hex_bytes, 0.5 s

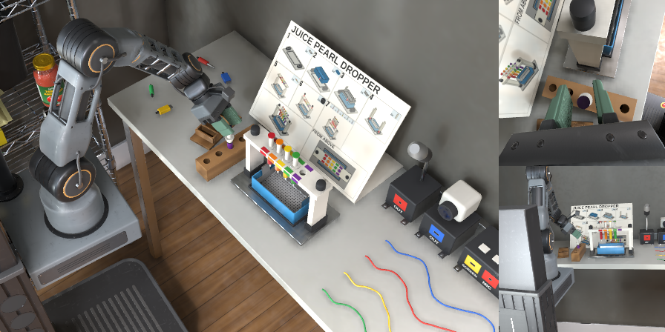R -48 1337 1204, 61 73 -31, -45 -1 -89, 32. Base. Camera 1471, 0 78 62, 100 0 0

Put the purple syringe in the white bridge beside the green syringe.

8187FF7E7800800800FF1800800800
